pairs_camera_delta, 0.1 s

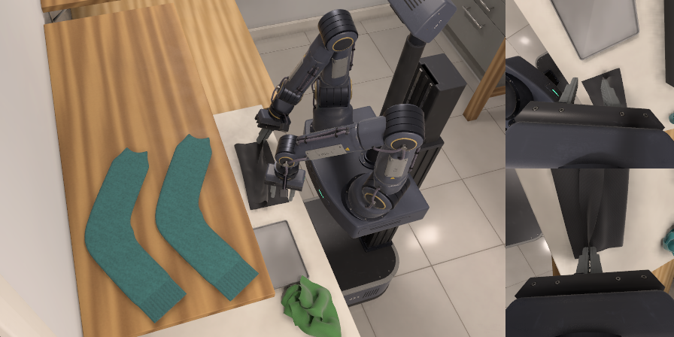R 29 -101 1832, -42 65 63, -88 -11 -47, 2. L 90 80 1581, -3 57 82, -98 -19 9, 44. Base. Camera 1466, 3 -57 -82

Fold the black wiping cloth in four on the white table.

R: position x=+0 y=+0 z=-1 rotation rx=+0.1 ry=+0.2 rz=-0.1 grip=-2 | L: position x=+0 y=+0 z=+0 rotation rx=-0.3 ry=+0.3 rz=+0.3
